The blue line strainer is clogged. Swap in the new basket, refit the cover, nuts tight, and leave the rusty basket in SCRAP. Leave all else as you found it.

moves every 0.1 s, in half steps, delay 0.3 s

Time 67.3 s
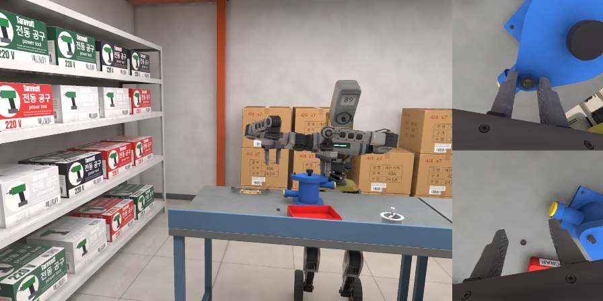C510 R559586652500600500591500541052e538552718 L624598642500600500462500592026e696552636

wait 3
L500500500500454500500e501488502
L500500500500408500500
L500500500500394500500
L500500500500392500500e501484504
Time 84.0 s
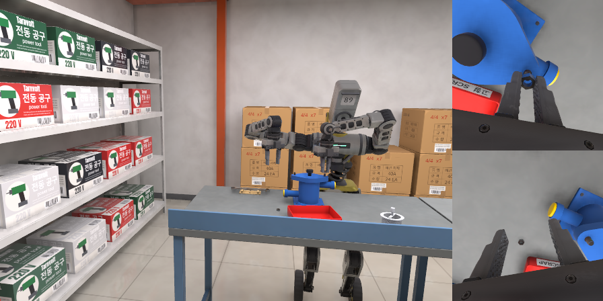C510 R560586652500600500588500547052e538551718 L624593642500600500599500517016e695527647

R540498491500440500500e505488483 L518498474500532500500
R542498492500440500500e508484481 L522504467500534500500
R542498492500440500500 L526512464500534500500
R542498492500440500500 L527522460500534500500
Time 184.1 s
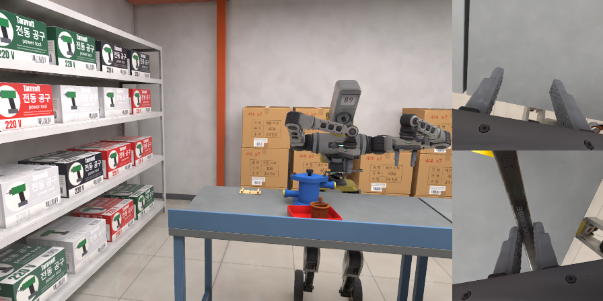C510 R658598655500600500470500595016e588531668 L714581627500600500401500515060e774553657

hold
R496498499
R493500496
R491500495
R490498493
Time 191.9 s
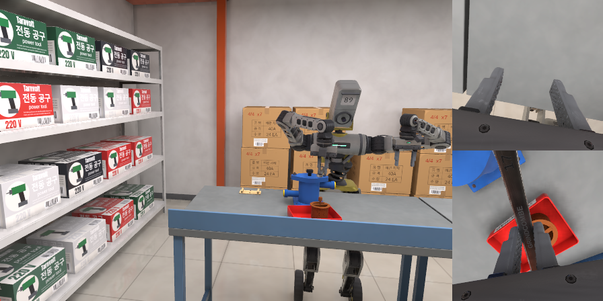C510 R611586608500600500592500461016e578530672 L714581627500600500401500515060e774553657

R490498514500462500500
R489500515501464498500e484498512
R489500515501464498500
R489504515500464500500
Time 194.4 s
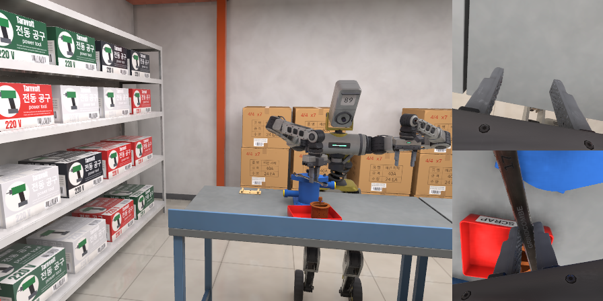C510 R604600617500600500591500540016e565538677 L714581627500600500401500515060e774553657

R490500512
R493498508
R493500508
R493500508
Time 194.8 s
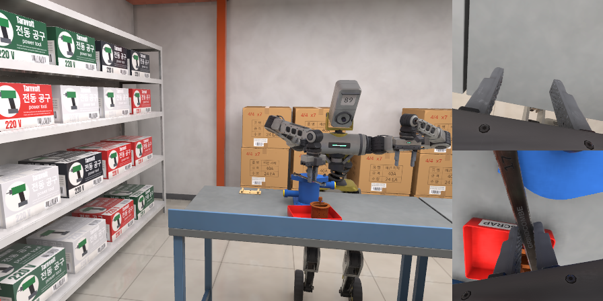C510 R602600619500600500591500540016e563537679 L714581627500600500401500515060e774553657

R494498507
hold
hold
hold
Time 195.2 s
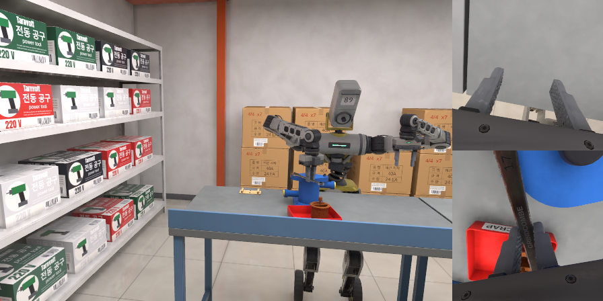C510 R601600621500600500591500540016e562537681 L714581627500600500401500515060e774553657

R494500498500504500500
R487500494500512500500
R477500493502522501500
R467500490499532502500
R461500490499536502500
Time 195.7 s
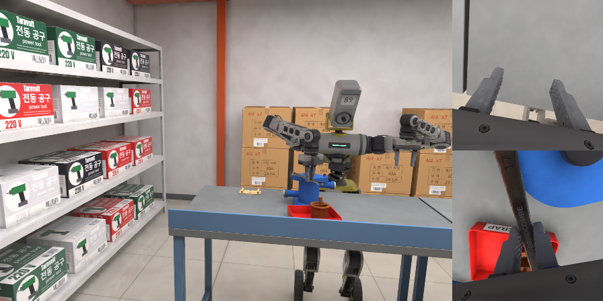C510 R600600621500600500593500538016e561537681 L714581627500600500401500515060e774553657

R459500492500538500500
R457500496500538500500
R457500497499538502500
R456500501499540502500
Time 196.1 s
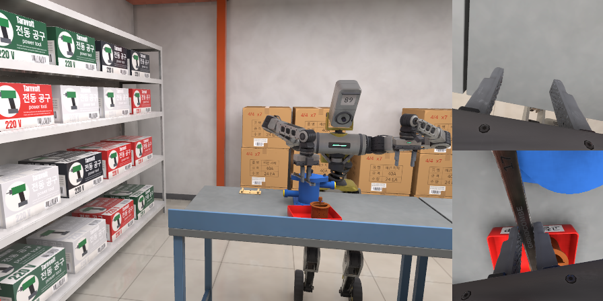C510 R593600619500600500599500515016e560537682 L714581627500600500401500515060e774553657

R455500503499540502500
R456500508499540502500
R455500509499540502500e488494519
R454500513501540502500e485498521
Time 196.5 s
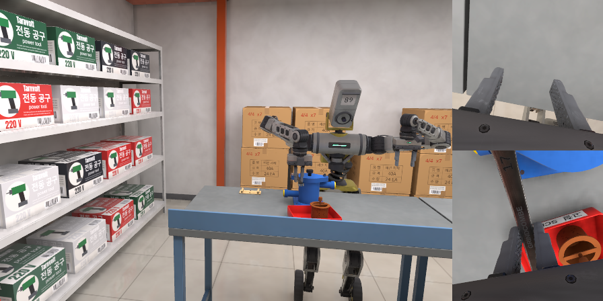C510 R585600618500600500599500487016e558538684 L714581627500600500401500515060e774553657

R455500518501540502500e478512523
R456500520501542502500e478512525
R458500523501542502500
R458500527501540502500
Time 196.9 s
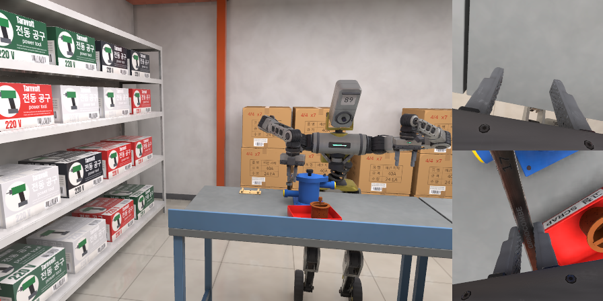C510 R578600620500600500592500461016e555538688 L714582627500600500401500515060e774553657

R460500530502542501500e478510531
R460500534502542501500e474520532
R462500537501542502500
R465500540503542503500
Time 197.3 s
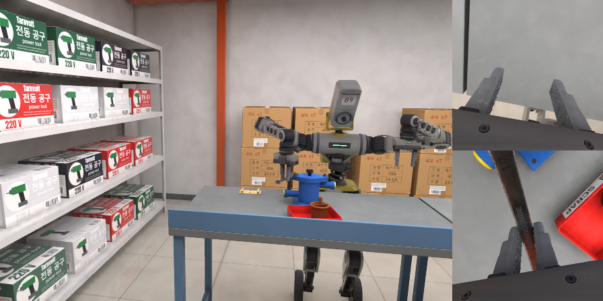C510 R570600624501600500577499437017e551539693 L714582627500600500401500515060e774553657

R469500541503542503500
R470500545503542503500
R473500548504542501500e480518538
R477500549506542502500e480522538
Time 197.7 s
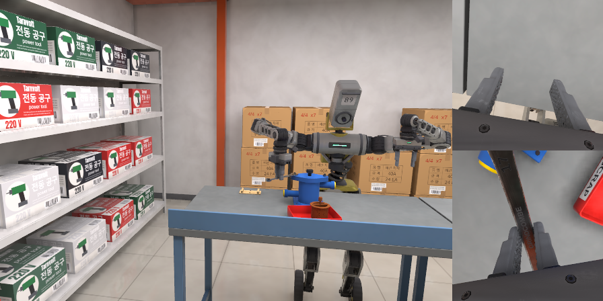C510 R565600629501600499556498417017e546542700 L714582626500600500401500515060e774553657

R478500552506542502500e483518537
R482500553506542502500e486510540
R485500556506544502500
R489500557506544500500
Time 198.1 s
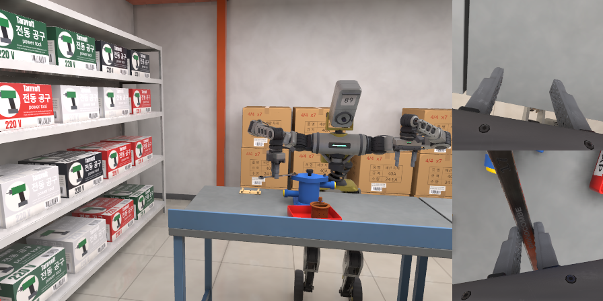C510 R561600636501600498531498405017e542545707 L714582626500600500401500515060e774553657

R493500558506542500500
R497500560508542500500
R500500561508542500500
R506500562508542500500
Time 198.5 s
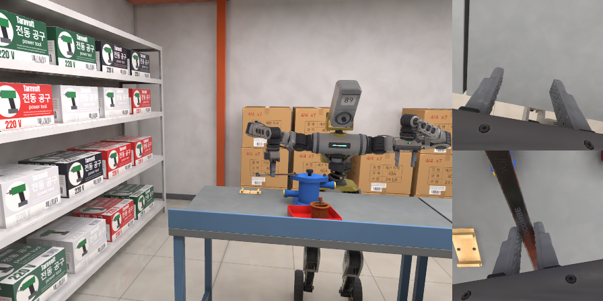C510 R559600644500600497503497400018e539548715 L714582626500600500401500515060e774553657

R511500562509542498500
R515500561507540498500
R518500560509538498500
R518500551509530497500
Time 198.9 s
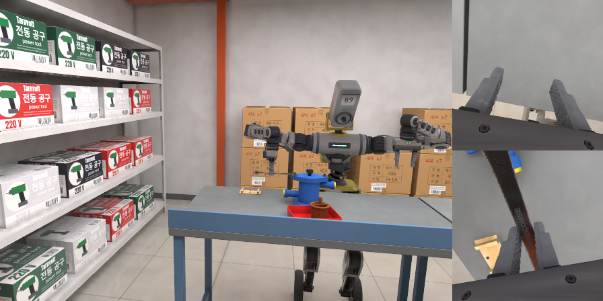C510 R559600652499600497474497403018e537552722 L714582626500600500401500515060e774553657

R516500544509522497500
R514500536
hold
hold
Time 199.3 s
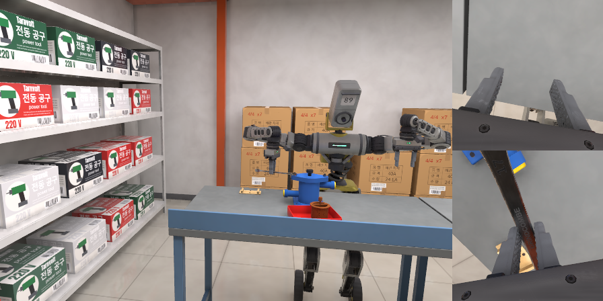C510 R560600658499600496453496412018e536555728 L714582626500600500401500515060e774553657

R506500521509494498500
R503500511509484498500
R498500501509480498500
R493500494507482498500e503482489
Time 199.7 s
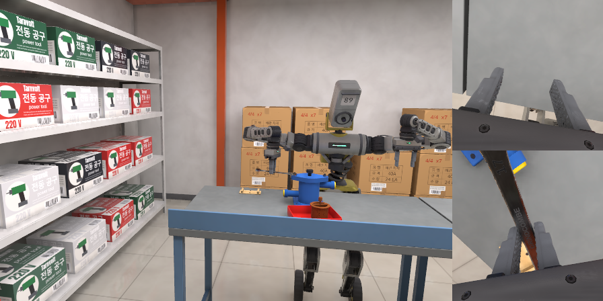C510 R560600659499600496452496412018e536556728 L714582626500600500401500515060e774553657

R483500493502488501500
R475500499
R472500504500498500500
R472500504
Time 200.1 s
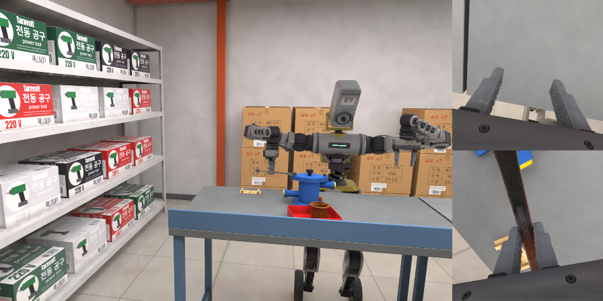C510 R559600658500600501464501407016e537553726 L714582627500600500401500515060e774553657

R483498501
hold
hold
hold
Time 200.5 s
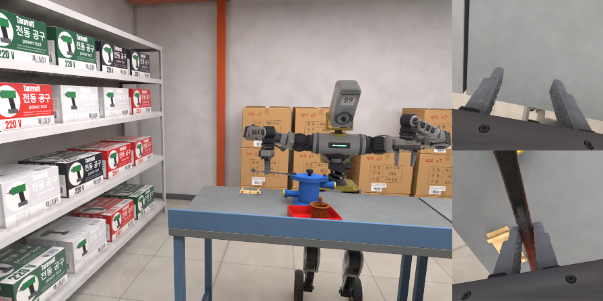C510 R553600658500600500465501406016e537555727 L714581627500600500401500515060e774553657

R502486501
R502474501
R500466500
R500468500500498500500
R499478502500488500500
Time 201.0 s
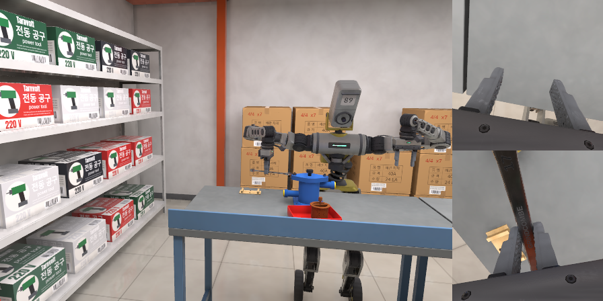C510 R553599658500600501465501406016e537554727 L714581627500600500401500515060e774553657

R497490503500474500500
R496498507499458498500
R494504513500444500500
R493508517500440500500
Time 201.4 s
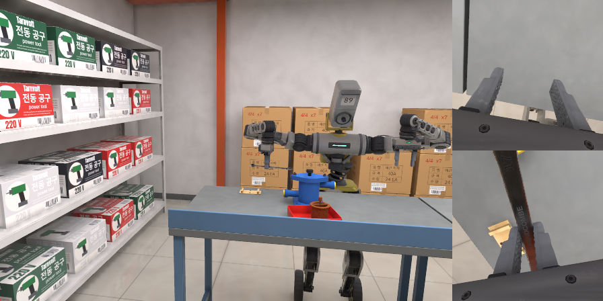C510 R553592658500600501469500405016e537553727 L714581627500600500401500515060e774553657

R492512519500440500500
R490514520500438500500
R490516520500438500500
R492516520500440500500
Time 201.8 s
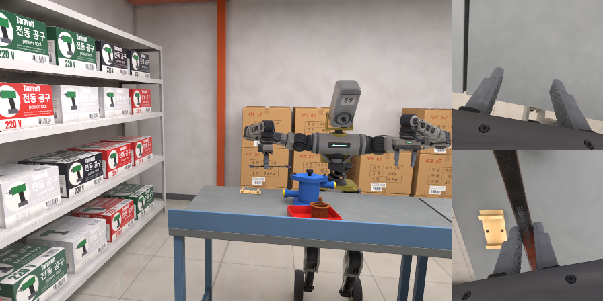C510 R552593661500600500508500400016e536556729 L714581627500600500401500515060e774553657

R492516520500440500500
R490518520501438498500
R490518520500438500500
R490518518500440500500
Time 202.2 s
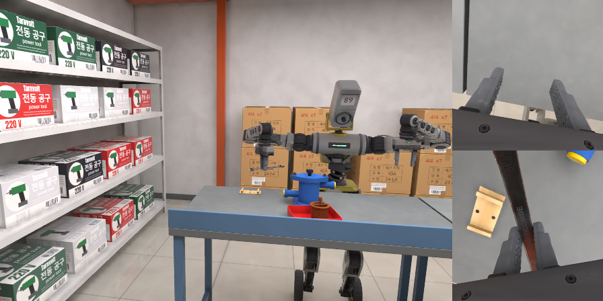C510 R550597665500600500552500415016e536561733 L714581627500600500401500515060e774553657

R492518519502440501500
R492518520502438501500
R492520520500438500500
R490520520500438500500
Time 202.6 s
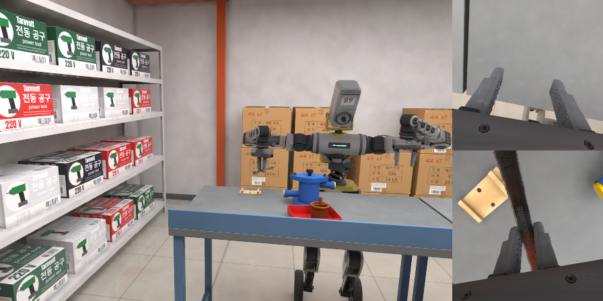C510 R547601669500600500585500448016e536566738 L714581627500600500401500515060e774553657

R490520520501438498500
R490522520501440498500
R492524520500440500500e508528521
R492524519500438500500e507522519
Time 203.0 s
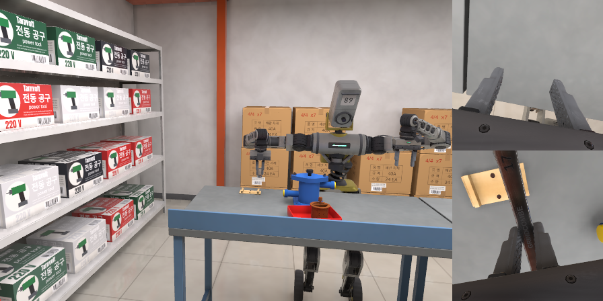C510 R545606674500600500600500493016e537570743 L714581627500600500401500515060e774553657

R490524518500438500500e508514523
R490526520502438501500
R492526520500438500500
R492526520500440500500
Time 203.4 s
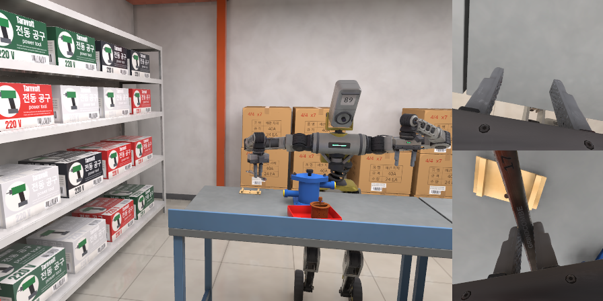C510 R543611678500600500592500539016e538575748 L714581627500600500401500515060e774553657

R490526520500440500500
R491528516500438500500
R494528513500440500500
R497530510500452500500
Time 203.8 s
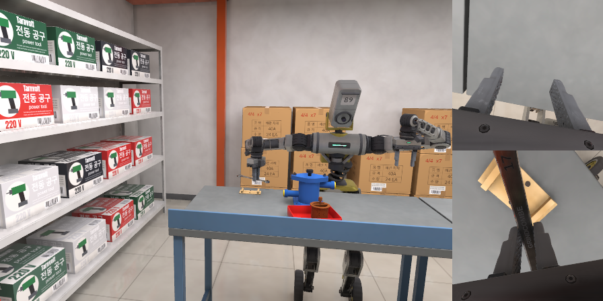C510 R541617683500600500564500577016e540578753 L714581627500600500401500515060e774553657

R498532508499466502500
R499534504500482500500
R500534500
R500526500
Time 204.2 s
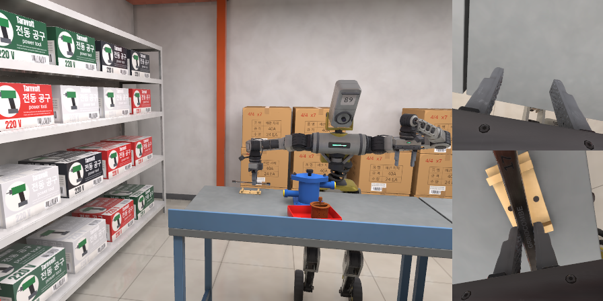C510 R540624686500600500526500597016e542580757 L714581627500600500401500515060e774553657

R500518500499500502500
R500510500
hold
hold
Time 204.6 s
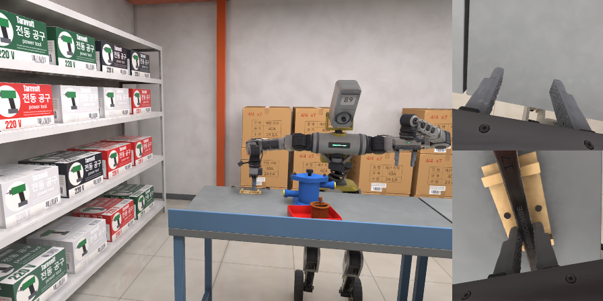C510 R539631686500600500518500598016e543579758 L714581627500600500401500515060e774553657

R500500500501500498524
hold
hold
hold
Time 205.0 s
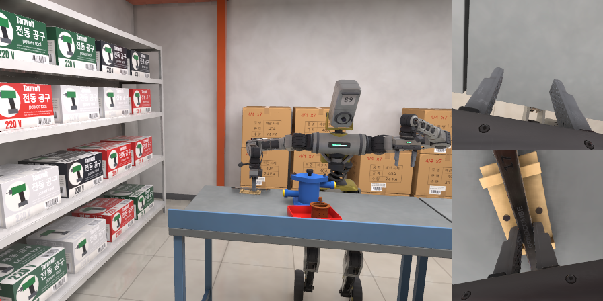C510 R539632686499600500518500598016e543579758 L714581627500600500401500515060e774553657

R500490500
R500474500
R500460500
R500448500
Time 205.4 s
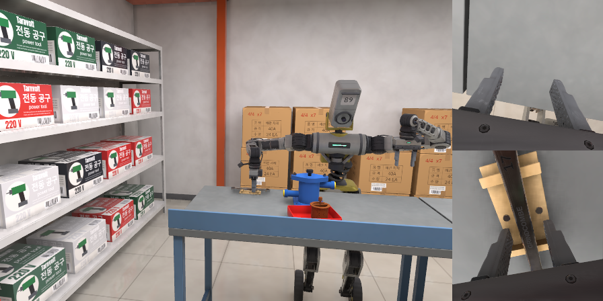C510 R539632686500600500518500598040e543579758 L714581627500600500401500515060e774553657

R500440500500500500520
R501438498e494500486
R500436500
R498436499
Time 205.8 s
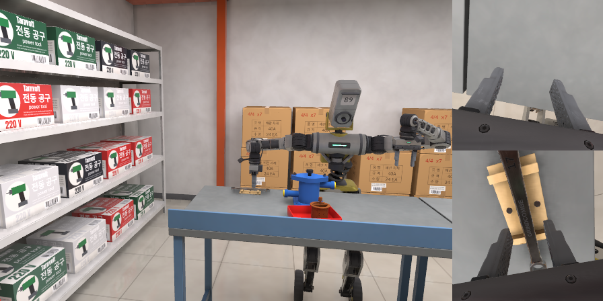C510 R539624686500600500518500598040e542579758 L714581627500600500401500515060e774553657

R500444500
R500452500
R500466500
R500486500
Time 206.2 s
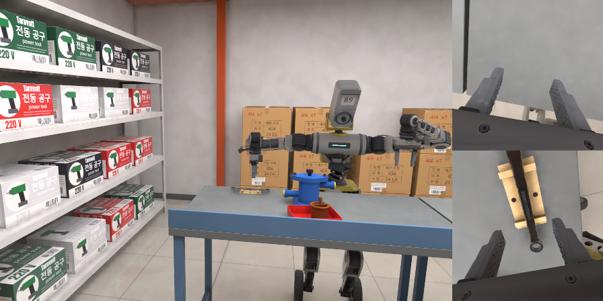C510 R539609686500600500518500598060e541578755 L714581627500600500401500515060e774553657

hold
hold
hold
hold
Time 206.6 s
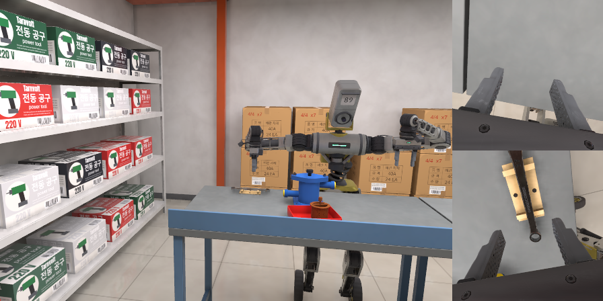C510 R539602686500600500518500598060e540576752 L714581627500600500401500515060e774553657

hold
hold
hold
hold
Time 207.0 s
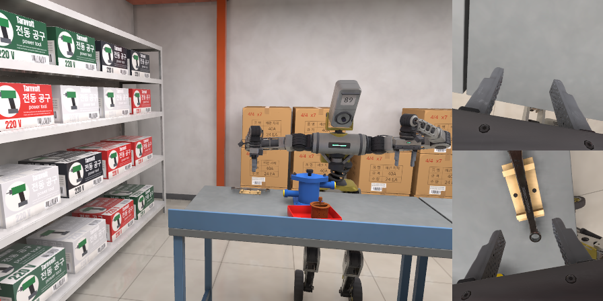C510 R539602686500600500518500598060e540576752 L714581627500600500401500515060e774553657

hold
hold
hold
hold
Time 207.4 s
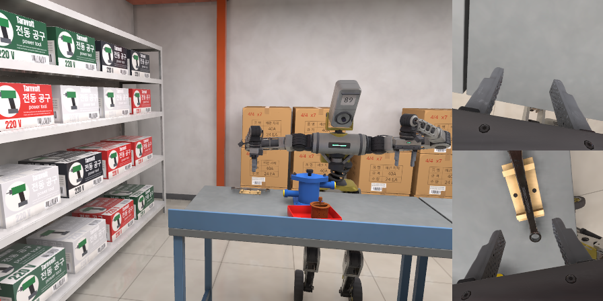C510 R539602686500600500518500598060e540576752 L714581627500600500401500515060e774553657

done
